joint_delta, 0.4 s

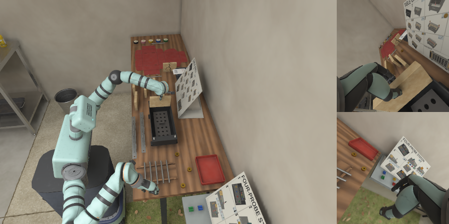R joints 103 104 -54 120 121 -109 97, 491 -352 1050, 0 0 -100, 94 -34 0, 31, tips 13 9 104, 13 69 105, 5 37 62. L joints 149 51 -133 71 155 -129 165, 603 307 1051, -4 5 -100, 7 -100 -6, 15, tips 13 -25 104, 17 -52 105, 4 -53 105. Torso joints 125. Base. Camera 523 -783 2026, 9 69 -72, 99 -13 0

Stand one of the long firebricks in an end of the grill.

R499500500500499502499501t500500500i500500500m500500499 L503514503531476524512485t504477491i500516493m500506498 B500500500
